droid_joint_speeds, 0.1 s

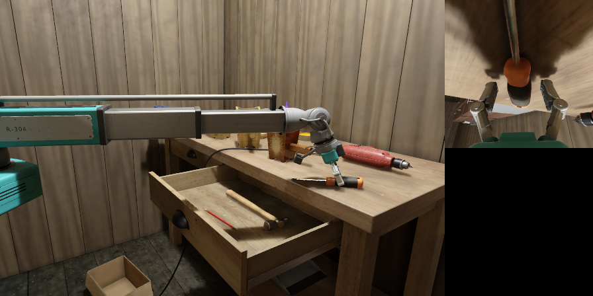R joints 70 224 216 -13 -67 28, 357 -946 179, -6 -43 -90, 100 -10 -2, 54. Torso joints 576. Camera -509 -779 488, 94 21 -25, 22 -98 0

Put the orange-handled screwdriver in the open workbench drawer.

[0.00, 0.000, 0.000, 0.00, 0.00, 0.00, 0.22, 0.000]
